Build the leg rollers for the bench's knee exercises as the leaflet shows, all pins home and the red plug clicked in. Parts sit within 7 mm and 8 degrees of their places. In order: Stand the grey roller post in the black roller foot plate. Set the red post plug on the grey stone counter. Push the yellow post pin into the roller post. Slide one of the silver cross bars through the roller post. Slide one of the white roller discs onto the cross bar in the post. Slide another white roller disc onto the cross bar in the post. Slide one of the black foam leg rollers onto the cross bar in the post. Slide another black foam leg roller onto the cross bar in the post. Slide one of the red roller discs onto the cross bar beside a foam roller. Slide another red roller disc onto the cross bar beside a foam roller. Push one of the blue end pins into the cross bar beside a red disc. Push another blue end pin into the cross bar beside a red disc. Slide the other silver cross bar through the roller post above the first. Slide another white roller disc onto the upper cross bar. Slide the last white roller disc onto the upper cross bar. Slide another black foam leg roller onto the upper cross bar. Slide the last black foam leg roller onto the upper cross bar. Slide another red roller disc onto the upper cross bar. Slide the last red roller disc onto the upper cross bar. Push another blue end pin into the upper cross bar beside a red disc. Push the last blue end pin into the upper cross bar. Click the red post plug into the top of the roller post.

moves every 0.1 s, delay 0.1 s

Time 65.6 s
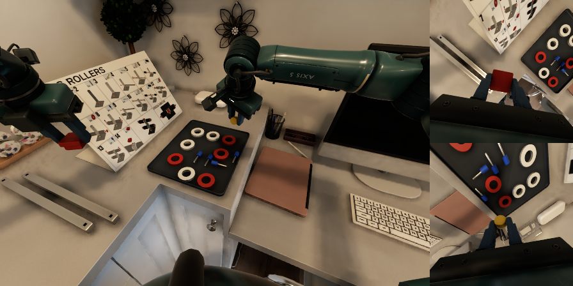C540 R515572362504590544422475558022e582526312 L424560324497596529599500512041e372527258 E493540

R514488495503467480500
R511490496503473484500
R508493497502481488500
R504497498501490494500
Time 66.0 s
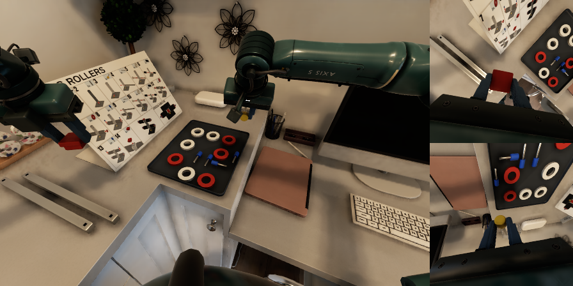C540 R520567360506586551402496518022e588522308 L424560324497596529599500512041e372527258 E493540

hold
hold
R499499500500500500500
B500500501
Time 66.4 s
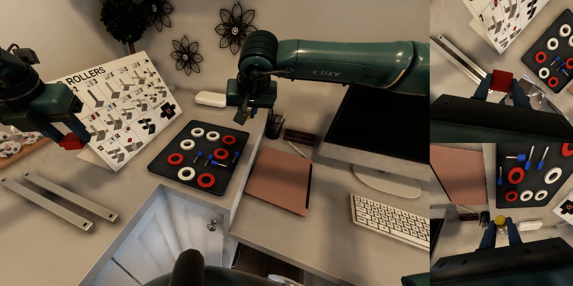C540 R521567360506585552401500512022e589522307 L424560324497596529599500512041e372527258 E493540

R500500500 B498502507
B494506518
B490511531
B485515544
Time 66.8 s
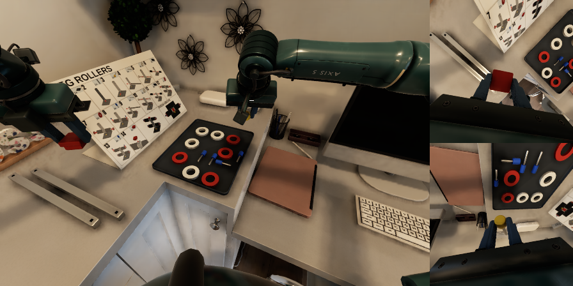C541 R521567360506585552401499512022e590522307 L424560324496596529599500512041e373527259 E493540

B482518555
B479521564
B476523570
R499499500 B474524575
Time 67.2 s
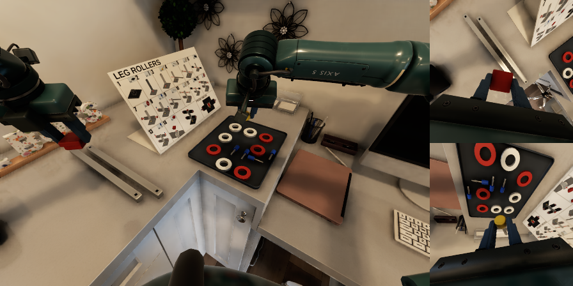C541 R521567360506585552401500512022e592522306 L424560324497596529599500512041e374527262 E493540

B473525578
B474525578
B475524575
R501500500 B477522571
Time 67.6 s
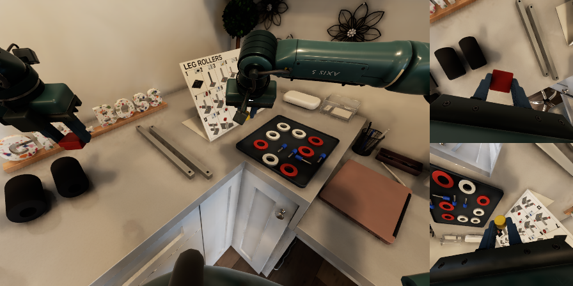C540 R521567360506585552401500512022e589522308 L424561324497596529599500512041e373527257 E493540

B479520564
B482518554
B485514543
B490510531
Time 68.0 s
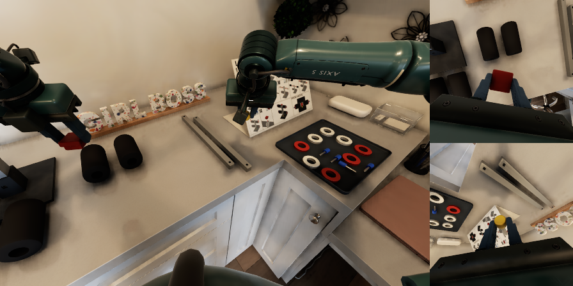C540 R521567360507585552401500512022e589522308 L424561324497596529599499512041e373527258 E493540

L501500500499500501500 B495506518
L501500501 B498503508
B500504510
B500510521
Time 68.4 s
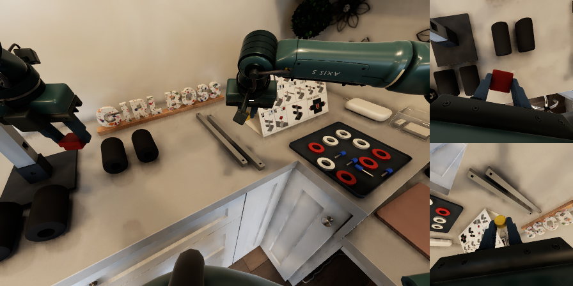C540 R521567360506585552401500512022e589522307 L424561324496596528599500512041e373527258 E493540

B499516535
B498522547
B497527557
B497531566
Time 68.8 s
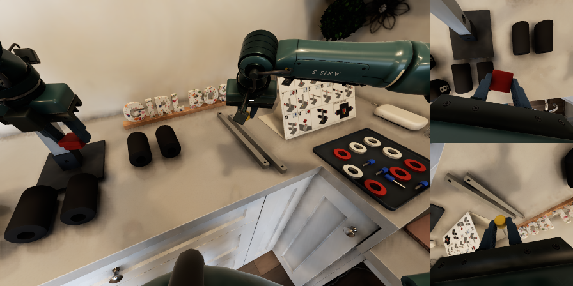C540 R521567360506585552401500512022e592522306 L423560324496596528599501512041e375527261 E493540

L499500500500500499500 B496533572
B496535577
L500500499 B496535578
B496535578
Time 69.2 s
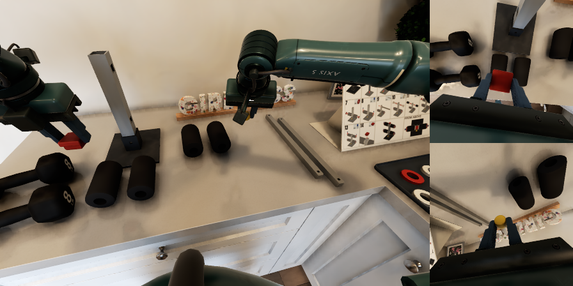C540 R521567360506585552401500512022e594522305 L423560324497596528599500512041e376527262 E493540

B496533573
B496531569
B497528563
B498524552
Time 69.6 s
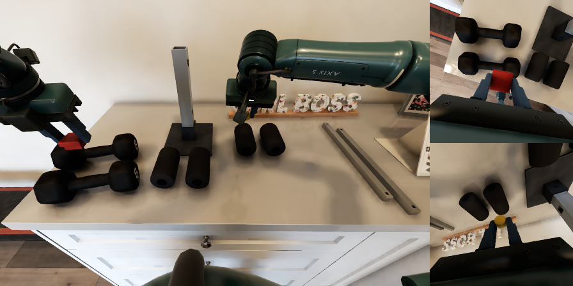C540 R521567360506585552401500512022e593522306 L424561324497596528599499512041e375527261 E493540

B498519541
B499513529
L501499500500500501500 B499507517
hold
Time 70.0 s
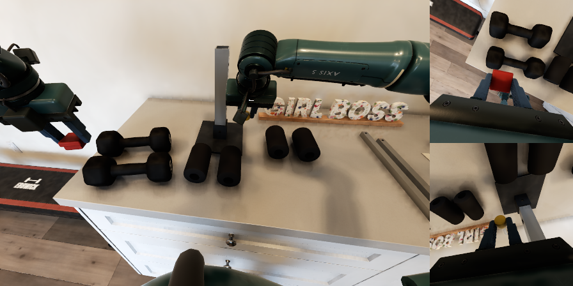C540 R521567360506585552401500512022e590522307 L424560324497596528599499512041e373527259 E493540

hold
hold
hold
hold
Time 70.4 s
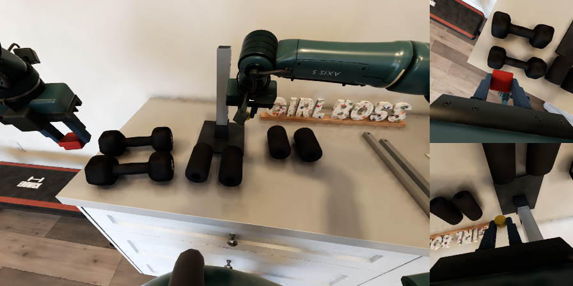C540 R521567360506585552401500512022e589522307 L423560324496596528599500512041e372527258 E493540

hold
hold
R489509502
R477520505
R467530508500501500500
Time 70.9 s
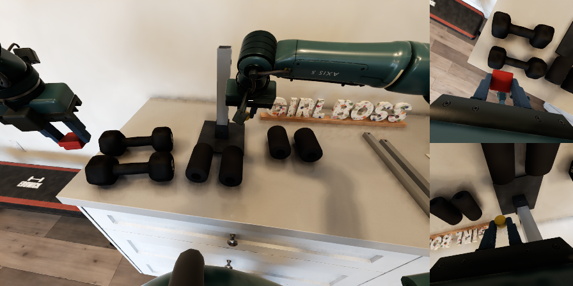C540 R519568360506585552401500512022e588522308 L423560324496596528599500512041e372527258 E493540

R464532508
R469530506501501500500
R478526505
R487523503
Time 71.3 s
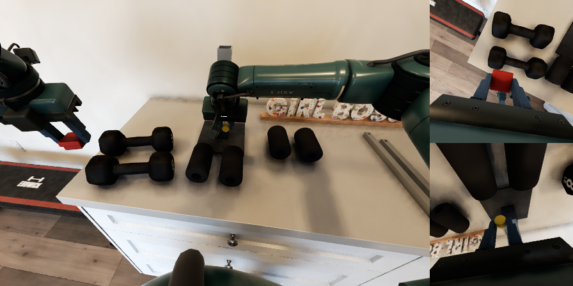C540 R506581363507585552401500514022e574527314 L423560324496596528599500512041e373527258 E493540

R493519501
R497511500
hold
R500500500
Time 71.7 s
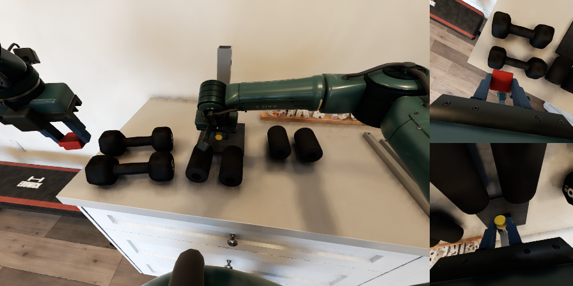C540 R502589364507585552401500514022e570532316 L423560324496596528599500512041e373527258 E493540

hold
R500501500499500500500
R501508501497499500500
R501515502496499500500
R501518502497499500500
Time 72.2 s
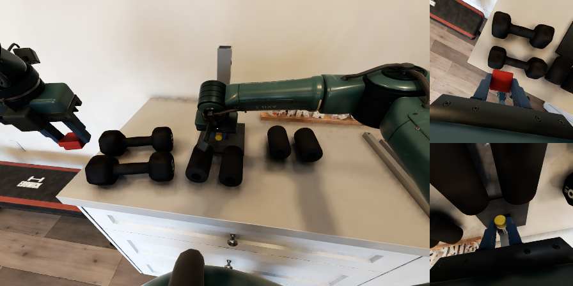C540 R502590364507586551401500513022e570532316 L423560324496596528599500512041e373527258 E493540

R500516500
R500515500
R500514500
R500508500
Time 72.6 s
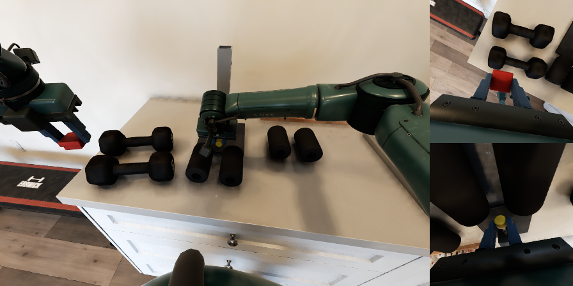C540 R502597364506587549401500512022e570536316 L423560324496596528599500512041e373527258 E493540

hold
hold
hold
R500500500501501500500
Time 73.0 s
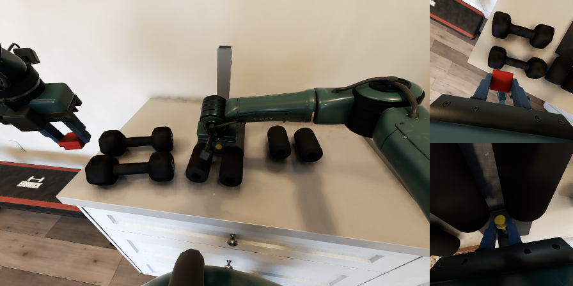C540 R502599364506587549401500512022e569537316 L423560324496596528599500512041e373527258 E493540

R499499500504503499500
R499499501505504499500
R500499504
R501500505
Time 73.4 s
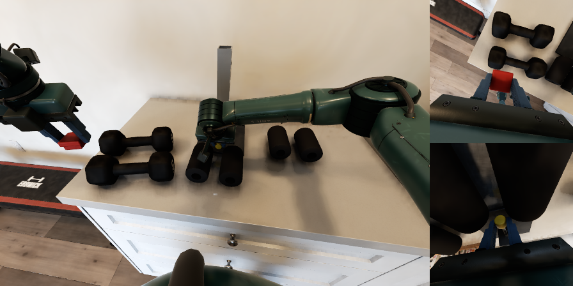C540 R502599365509585552401500516022e568537317 L423560324496596528599500512041e373527258 E493540

R501500506
R501500506501500500500
R501500506
R501500506
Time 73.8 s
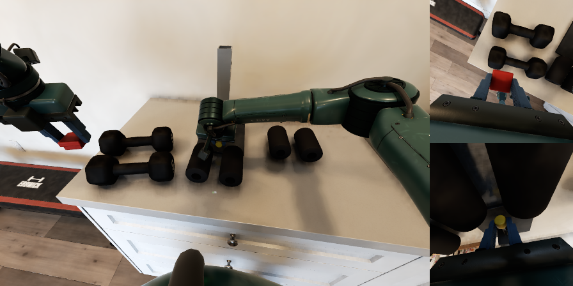C540 R502599367509584553401500516022e568537317 L423560324496596528599500512041e373527258 E493540

R501500505
R501500505
R501500506
R501500506
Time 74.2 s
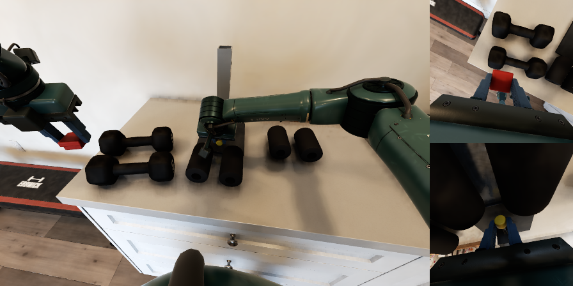C540 R502599370509584553401500516022e568537317 L423560324496596528599500512041e373527258 E493540

R501500506
R501499505
R501499506
R501500506
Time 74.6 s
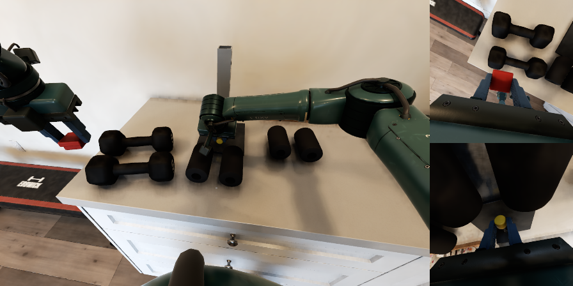C540 R503599372509584553401500516022e567538317 L423560324496596528599500512041e373527258 E493540

R501500506
R501500505
R501499505
R501500506
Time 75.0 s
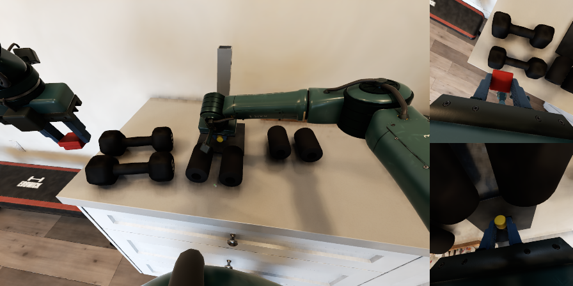C540 R503599374509584553401500516022e566538317 L423560324496596528599500512041e373527258 E493540

R501500506
R501500506
R501500505
R501500506
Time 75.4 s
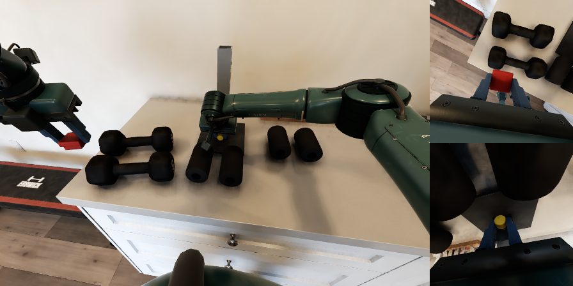C540 R503599377509584553401500516022e566538317 L423560324496596528599500512041e373527258 E493540

R502500506
R502500506
R502500506
R502500506
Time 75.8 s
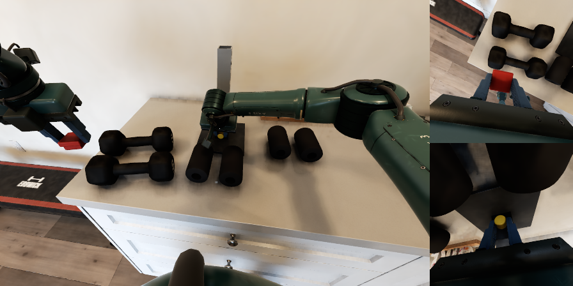C540 R504599379508584553401500516022e565538317 L423560324496596528599500512041e373527258 E493540

R501500506
R501500505
R500500500
hold
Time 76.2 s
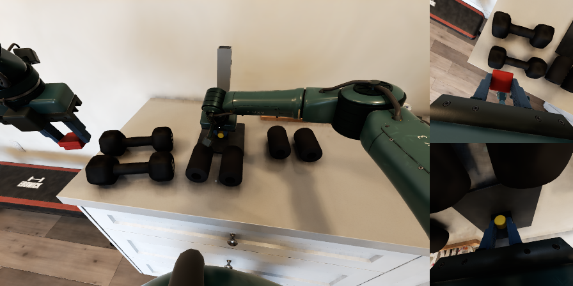C540 R504599381509585553401500516022e564539318 L423560324496596529599500512041e373527258 E493540

hold
hold
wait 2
R501500500500500500510
R501500500500500500508
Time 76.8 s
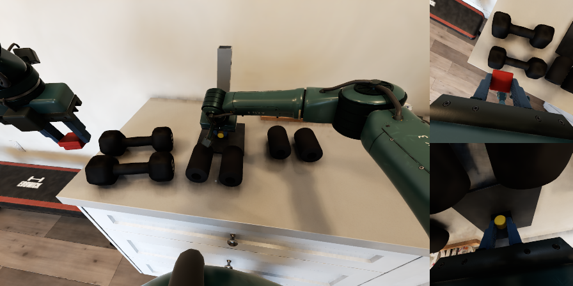C540 R504599380509584553401500516022e565538317 L423560324496596528599500512041e373527258 E493540

hold
hold
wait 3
R500500498
R499500495
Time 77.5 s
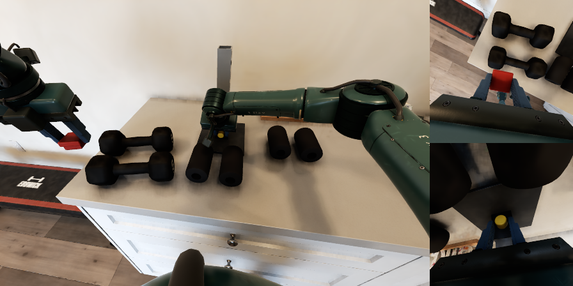C540 R504599380509584553401500516030e565538317 L423560324496596528599500512041e373527258 E493540

hold
hold
hold
R500501500500500500470
hold
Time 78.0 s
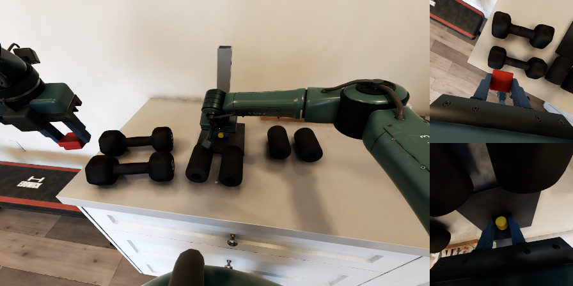C540 R504599379509584553401500516030e565538317 L423560324496596528599500512041e373527258 E493540

hold
hold
hold
hold
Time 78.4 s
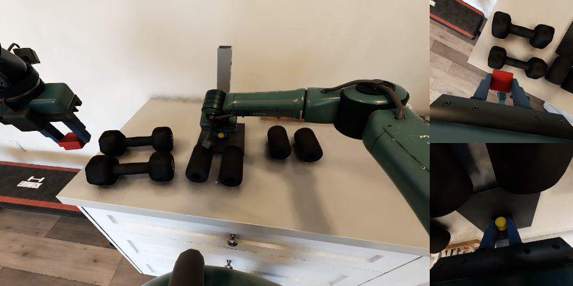C540 R504599379509584553401500516022e565538317 L423560324496596528599500512041e373527258 E493540

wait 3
R500499500
R500499501
R501499503
R501499504
R501500503
hold
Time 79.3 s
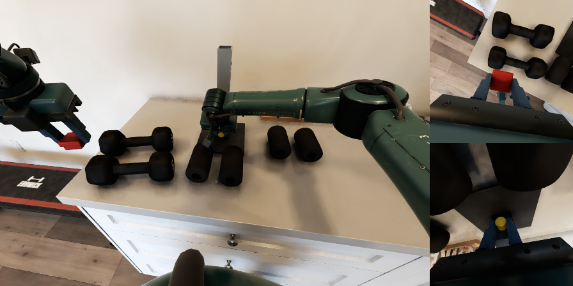C540 R504599380508585553401500516022e565538317 L423560324496596528599500512041e373527258 E493540

hold
R500500500500500500500
hold
hold
hold
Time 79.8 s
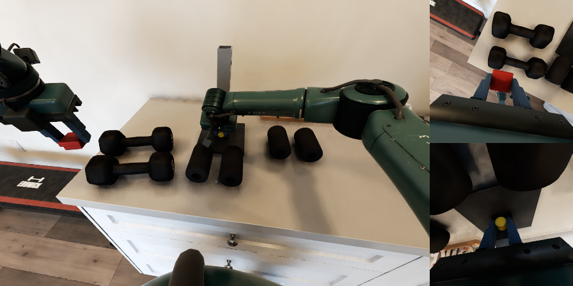C540 R504599379508585552401500516022e565538317 L423560324496596528599500512041e373527258 E493540

R500500501500500500516
hold
hold
hold
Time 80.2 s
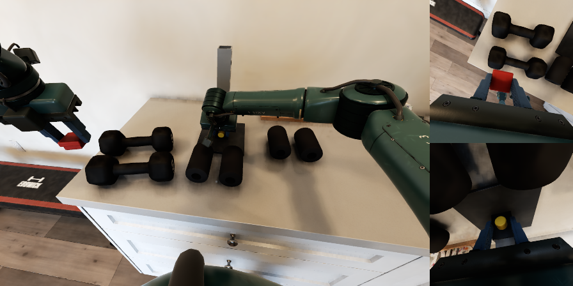C540 R504599380508585552401500516038e565538317 L423560324496596528599500512041e373527258 E493540

R500498498
R499489494501500500500
R498479489
R498474485
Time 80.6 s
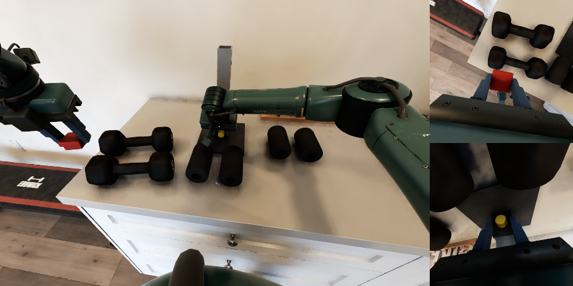C540 R503595377508584553401500516038e566536317 L423560324496596528599500512041e373527258 E493540

R501474484500500500494
R514478488501498500500
R529481491502496500500
R543483493502494500500
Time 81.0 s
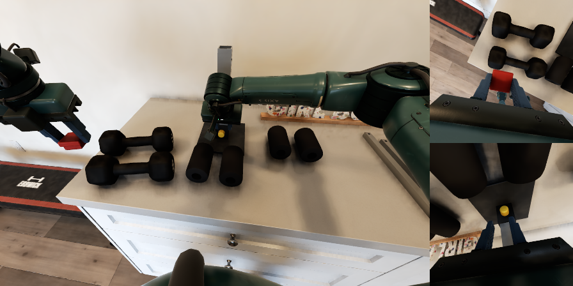C540 R507586372507583555401500514032e571531316 L424560324496596528599500512041e373527258 E493540

R551482494502493500500
R555483495503493499500
R555483494503493499500
R554483494503492500500
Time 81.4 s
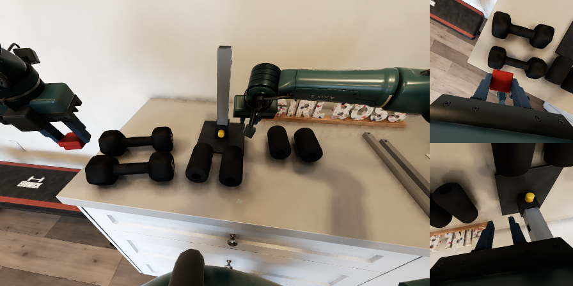C540 R529578370502581559400500504032e593529307 L423560324496596528599500512041e373527258 E493540

R554483494503492500500
R552484494502493500500
R549485495502494500500
R539488496502495500500
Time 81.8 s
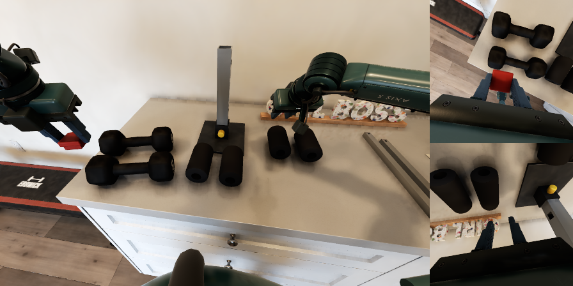C540 R553570367494578562400500492032e616531287 L423560324496596528599500512041e373527258 E493540

R528491497502496500500
R514495498
hold
hold
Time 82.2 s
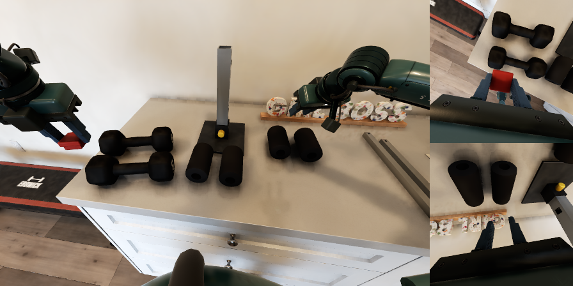C540 R561568366492577564401500488032e621532281 L423560324496596528599500512041e372527258 E493540

hold
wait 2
B499496495
B498489488
B497482480
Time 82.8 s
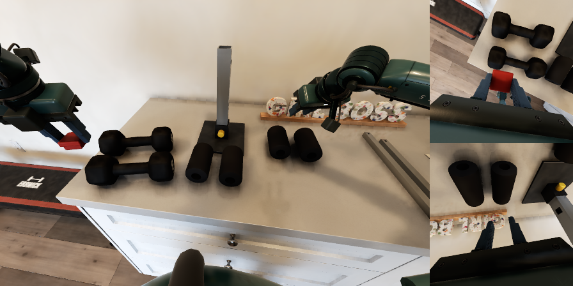C540 R561568366492577564401500488032e622532281 L424560324496596528599500512041e373527258 E493540

B497476473
B496471467
B495468463
B494466461
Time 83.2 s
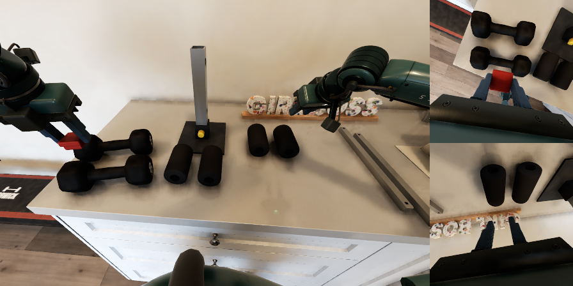C540 R561568366492577564401500488032e621532281 L424560324496596528599500512041e373527258 E493540

R500500500 B494466460
B495468462
B495471466
B496475471
